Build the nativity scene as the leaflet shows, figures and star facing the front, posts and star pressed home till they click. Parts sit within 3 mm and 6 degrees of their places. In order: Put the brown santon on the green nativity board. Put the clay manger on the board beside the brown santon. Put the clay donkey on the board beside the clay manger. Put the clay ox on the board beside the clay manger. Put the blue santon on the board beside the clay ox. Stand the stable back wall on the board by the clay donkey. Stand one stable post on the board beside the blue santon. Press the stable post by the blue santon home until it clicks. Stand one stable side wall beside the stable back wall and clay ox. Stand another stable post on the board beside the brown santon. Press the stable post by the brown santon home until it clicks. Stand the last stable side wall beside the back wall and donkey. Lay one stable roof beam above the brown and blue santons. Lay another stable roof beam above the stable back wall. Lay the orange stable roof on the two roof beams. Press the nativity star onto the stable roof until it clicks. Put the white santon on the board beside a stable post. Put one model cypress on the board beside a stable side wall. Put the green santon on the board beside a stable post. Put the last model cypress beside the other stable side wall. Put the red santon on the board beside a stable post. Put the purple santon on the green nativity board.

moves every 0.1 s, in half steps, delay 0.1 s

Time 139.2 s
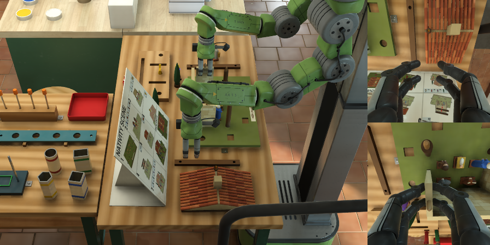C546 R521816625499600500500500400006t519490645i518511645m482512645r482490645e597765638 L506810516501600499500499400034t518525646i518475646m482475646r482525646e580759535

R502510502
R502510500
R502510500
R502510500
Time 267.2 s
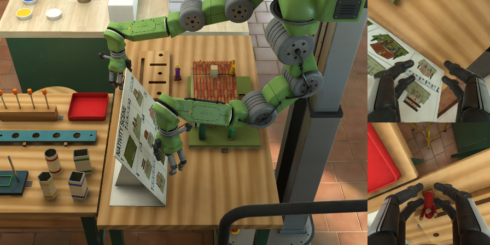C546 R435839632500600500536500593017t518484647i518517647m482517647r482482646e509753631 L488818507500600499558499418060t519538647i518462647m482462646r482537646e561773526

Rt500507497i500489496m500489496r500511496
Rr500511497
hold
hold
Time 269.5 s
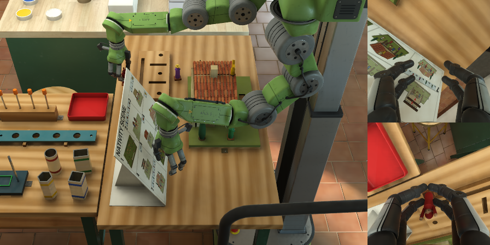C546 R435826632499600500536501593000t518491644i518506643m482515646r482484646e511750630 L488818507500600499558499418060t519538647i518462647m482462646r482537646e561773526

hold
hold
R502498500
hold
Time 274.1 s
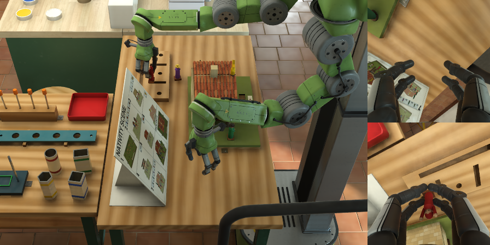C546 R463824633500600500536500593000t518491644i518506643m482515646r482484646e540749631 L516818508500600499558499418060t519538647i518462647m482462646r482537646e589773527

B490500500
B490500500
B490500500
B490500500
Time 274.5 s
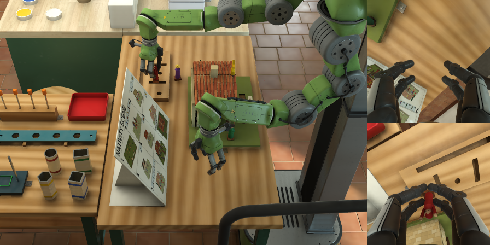C546 R467824633500600500536500593000t518491644i518506643m482515646r482484646e544749631 L521818508500600499558499418060t519538647i518462647m482462646r482537646e593773527

B491500500
B492500500
B493500500
B494500500
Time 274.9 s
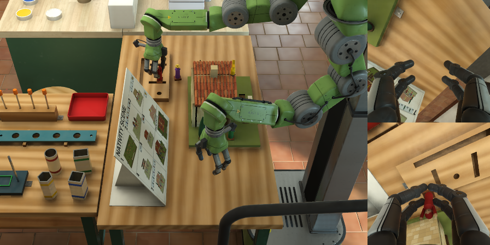C546 R471823633500600500536500593000t518491644i518506643m482515646r482484646e548749631 L525818508500600499558499418060t519538647i518462647m482462646r482537646e597773527

B496500500
B497500500
B498499500
hold
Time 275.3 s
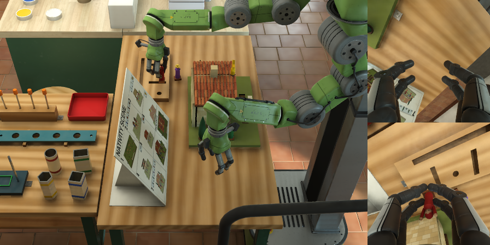C546 R473824633500600500536500593000t518491644i518506643m482515646r482484646e550749631 L527818508500600499558499418060t519538647i518462647m482462646r482537646e599773527

B499500500
B497500500
B495500500
B494500501
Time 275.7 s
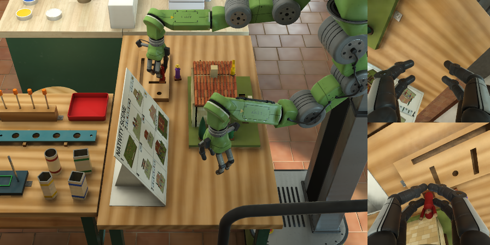C546 R474824633500600500536500593000t518491644i518506643m482515646r482484646e551749631 L527818509500600499558499418060t519538647i518462647m482462646r482537646e600773527

B493500500
B491500500
B490500500
B490500500
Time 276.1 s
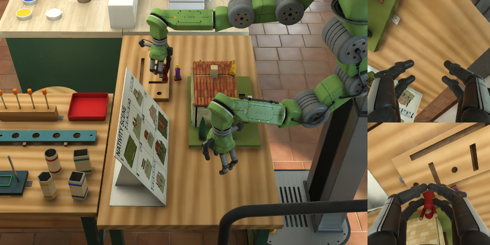C546 R477824633500600500536500593000t518491644i518506643m482515646r482484646e554749631 L530818508500600500558499418060t519538647i518462647m482462646r482537646e603773527

B490500500
B490500500
B491500500
B492500500
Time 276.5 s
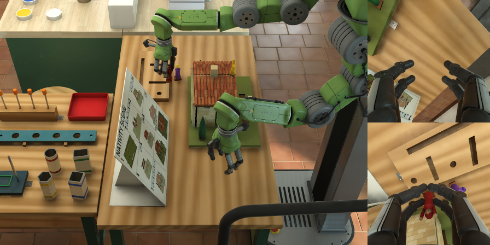C546 R481824633500600500536500593000t518491644i518506643m482515646r482484646e558749631 L535818508500600499558499418060t519538647i518462647m482462646r482537646e607773527

B494500500
B495500500
hold
hold
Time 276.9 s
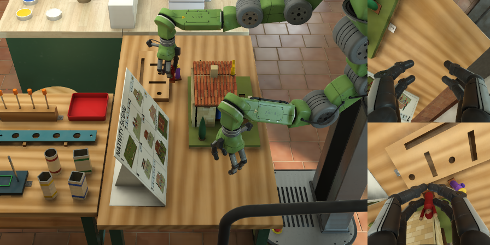C546 R484823633500600500536500593000t518491644i518506643m482515646r482484646e561749631 L538818508500600499558499418060t519538647i518462647m482462646r482537646e610773527

hold
hold
hold
hold
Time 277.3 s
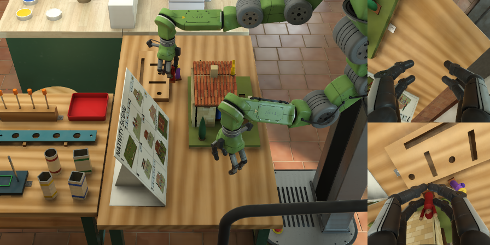C546 R484824633500600500536500593000t518491644i518506643m482515646r482484646e561749631 L538818508500600499558499418060t519538647i518462647m482462646r482537646e610773527

hold
hold
hold
hold
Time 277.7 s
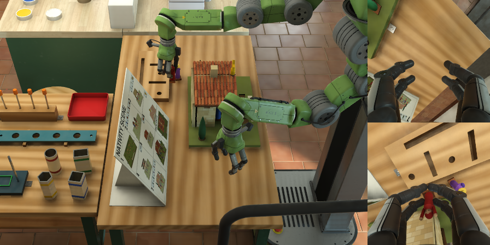C546 R484824633500600500536500593000t518491644i518506643m482515646r482484646e561749631 L538818508500600499558499418060t519538647i518462647m482462646r482537646e610773527

hold
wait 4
R502474488500508500500
R503450474500518500500
R503442454500532500500
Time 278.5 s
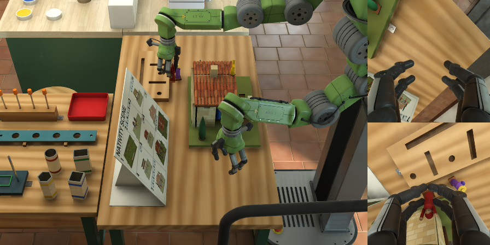C546 R484820631500600499539501592000t518491644i518506643m482515646r482484646e561749631 L538818508500600499558499418060t519538647i518462647m482462646r482537646e610773527

R505448440500544500500
R507450432500552500500
R511454432500554498500
R517456434500554498500
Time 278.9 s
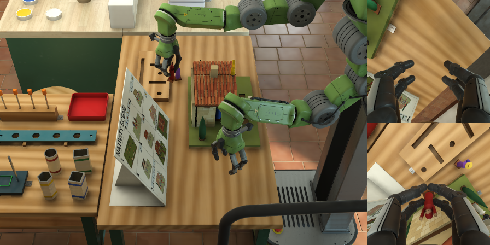C546 R485809619499600500567501574000t518491644i518506643m482515646r482484646e562747626 L538818508500600499558499418060t519538647i518462647m482462646r482537646e610773527

R521454436500552500500
R529454439500552500500
R531452441498552500500
R535454441498554498500
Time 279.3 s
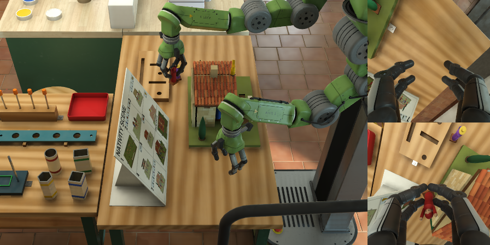C546 R490799603499600500592501538000t518491644i518506643m482515646r482484646e566746618 L538818508500600500558499418060t519538647i518462647m482462646r482537646e610773527

R537456441500554498500
R543460443500552498500
R549466447500550498500
R555472451500540498500
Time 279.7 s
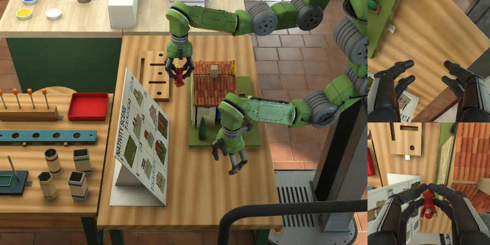C546 R497791592499600500600501505000t518491644i518506643m482515646r482484646e569746614 L538818508500600500558499418060t519538647i518462647m482462646r482537646e610773527

R561478455500526498500
R569484459500512498500
R577490461e552498495 Le498502500
R583496466e558496499 Le498504500
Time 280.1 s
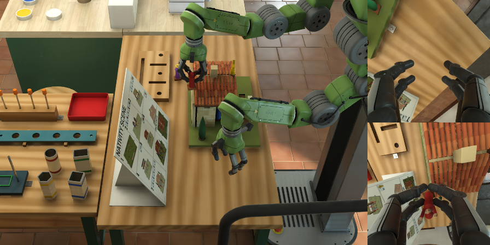C546 R510787582499600500599501488000t518491644i518506643m482515646r482484646e577747611 L538818508500600500558499418060t519538647i518462647m482462646r482537646e610773527

R585498468e558502503 Le498504500
R585500470
R585500468
R585502470
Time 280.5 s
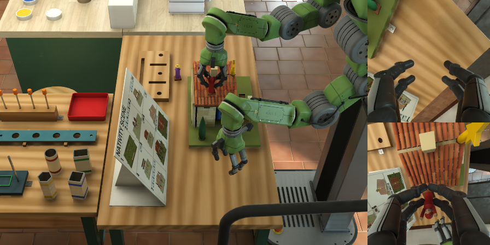C546 R527786575499600500599501488000t518491644i518506643m482515646r482484646e590748611 L538818508500600500558499418060t519538647i518462647m482462646r482537646e610774527

R585504470
R585508472
R584516478
R580530496
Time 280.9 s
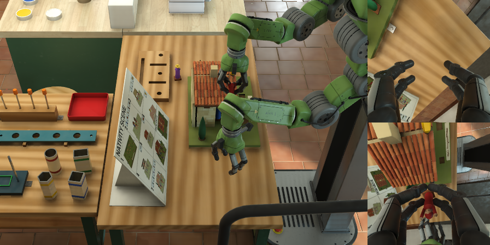C546 R545787568499600500599501488000t518491644i518506643m482515646r482484646e601750612 L538818508500600500558499418060t519538647i518462647m482462646r482537646e610774527

R574542517498500498500
R563546539498506498500
R555544553500516498500e551542547
R547544559502534498500 Le500496500
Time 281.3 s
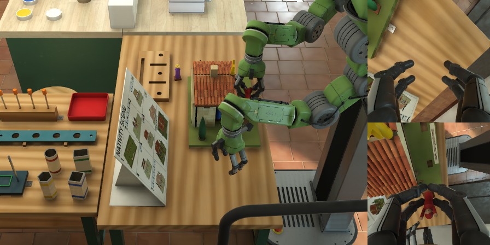C546 R559796572499600499599501484000t518491644i518506643m482515646r482484646e613758620 L538818508500600500558500418060t519538647i518462647m482462646r482537646e610774527

R541544559502552498500e549534545
R539542559500564500500
R537544561500570500500e553522543
R531542563500570498500
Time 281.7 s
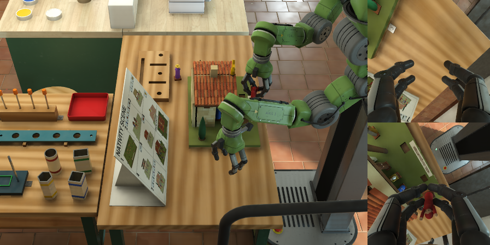C546 R568805584499600499585500447000t518491644i518506643m482515646r482484646e624766630 L538818508500600500558500418060t519538647i518462647m482462646r482537646e610774527

R523542562502570498500
R513536558502570500500
R503532554502572500500
R495530554500572500500
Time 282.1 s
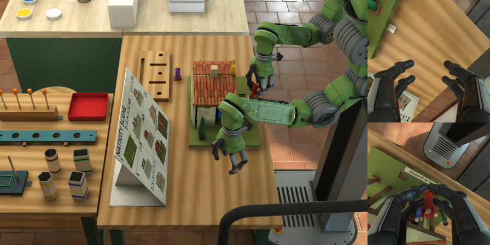C546 R572813597499600500548500412000t518491644i518506643m482515646r482484646e634771636 L538818508500600500558499418060t519538647i518462647m482462646r482537646e610774527

R487530556500570500500
R481534558500568500500
R477536558502566500500
R479534548502556500500
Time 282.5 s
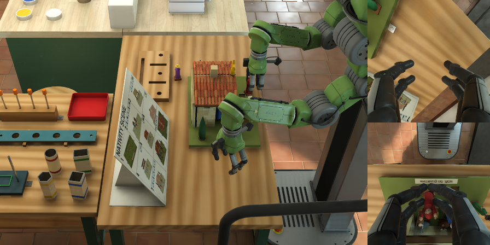C546 R569821609500600499498499400000t518491644i518506643m482515646r482484646e639776636 L538818508500600500558499418060t519538647i518462647m482462646r482537646e610774527

R485532534502544500500
R492534522500528500500
R496534514500514502500
R500522508
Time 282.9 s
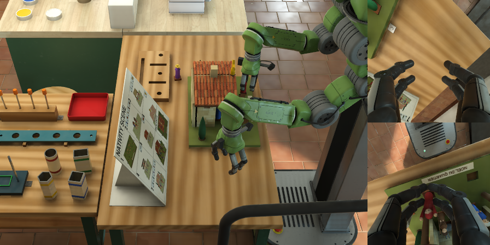C546 R566828615500600499470500405000t518491644i518506643m482515646r482484646e639780633 L538818508500600499558499418060t519538647i518462647m482462646r482537646e610774527

hold
hold
R502498500
hold
hold
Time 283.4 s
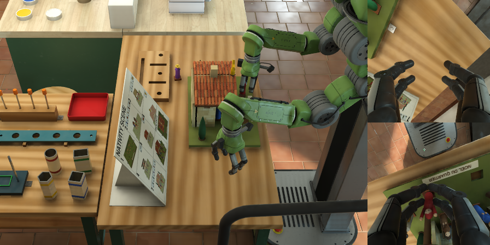C546 R565830616499600500469500405000t518491644i518506643m482515646r482484646e639781633 L538818508500600499558499418060t519538647i518462647m482462646r482537646e610774527

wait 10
R506504500502500508500
R508508500502500516500
R510508502502500518500
R508508502500500518500
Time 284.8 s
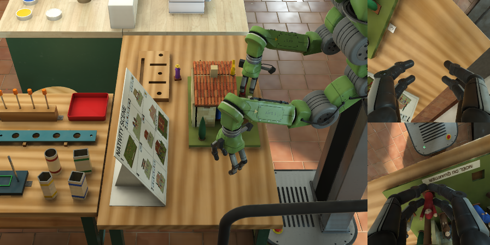C546 R566831616494600501469499405000t518491644i518506643m482515646r482484646e643782635 L538818508500600500558499418060t519538647i518462647m482462646r482537646e610774527

R506510500500500512500
R504510500
R500508500
R502506500
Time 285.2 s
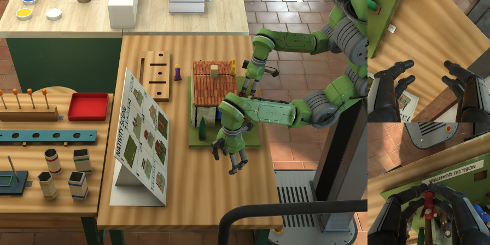C546 R567833616486599501469497405000t518491644i518506643m482515646r482484646e649782637 L538818508500600499558499418060t519538647i518462647m482462646r482537646e610774527

R504502500
R506500500500500498500
R500500502500500486500
R492500502500500478500
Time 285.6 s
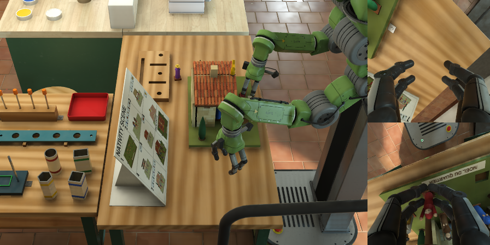C546 R567834616487599501469497405000t518491644i518506643m482515646r482484646e649782637 L538818508500600499558499418060t519538647i518462647m482462646r482537646e610774527

R490502500500500480500
R494504498
R498504500500500496500
R502504500
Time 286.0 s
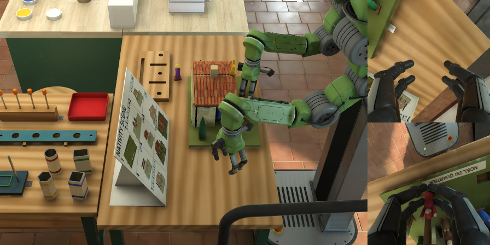C546 R566835616499600501469501405000t518491644i518506643m482515646r482484646e640783634 L538818508500600499558499418060t519538647i518462647m482462646r482537646e610774527

hold
hold
hold
hold
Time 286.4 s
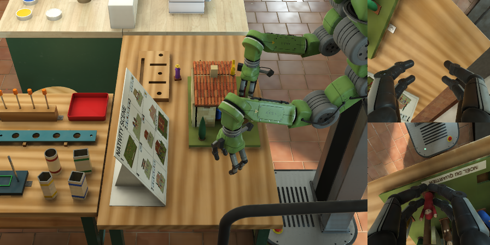C546 R566835616499600501469501405000t518491644i518506643m482515645r482484646e640783634 L538818508500600499558499418060t519538647i518462647m482462646r482537646e610774527

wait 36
R502502502
Rt500497501i500504501m500495499r500505498
Rt500489503i500513503m500505501r500496500
R502500500t500482503i500521503m500513501r500488501
Rt500484502i500520503m500514501r500487501
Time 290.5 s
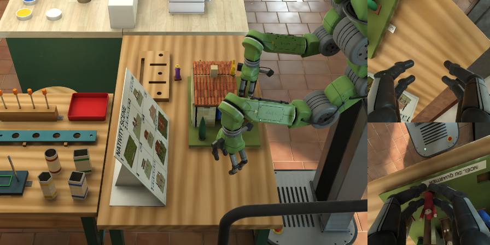C546 R566835616499600501469501405006t518487645i518509644m482515646r482484646e640783634 L538818508500600500558499418060t519538647i518462647m482462646r482537646e610774527

Ri500513501
hold
hold
hold
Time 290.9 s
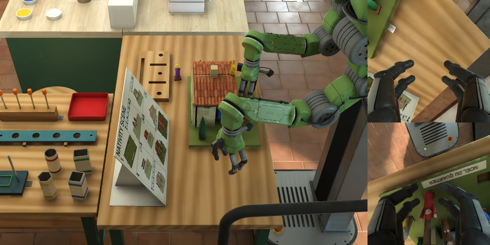C546 R566835616500600501469501405041t518471647i518528647m482529647r482471647e640783634 L538818508500600499558499418060t519538647i518462647m482462646r482537646e610774527

hold
R502498502
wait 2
R502494500
R502472500
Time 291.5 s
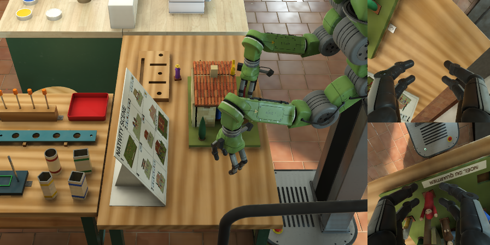C546 R566835616500600501469501405042t518471647i518529647m482529647r482471647e640783634 L538818508500600499558499418060t519538647i518462647m482462646r482537646e610774527

R502446500
R502416500
R502400492500498500500t500503500i500497500m500497500r500503500
R507414462500482502500t500503499i500496499m500496499r500504499
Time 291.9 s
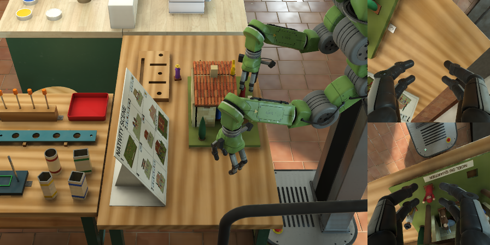C546 R566821616499600501469501405042t518471647i518529647m482529647r482471647e639780633 L538818508500600500558499418060t519538647i518462647m482462646r482537646e610774527

R511440430502462504500t500507498i500491498m500490498r500510498
R514462410502448506500t500501500i500499500m500499500r500501500
R514468402500444508500t500504499i500496499m500496499r500504499e472484505
R502460404498446508500t500499501i500502501m500502501r500498501
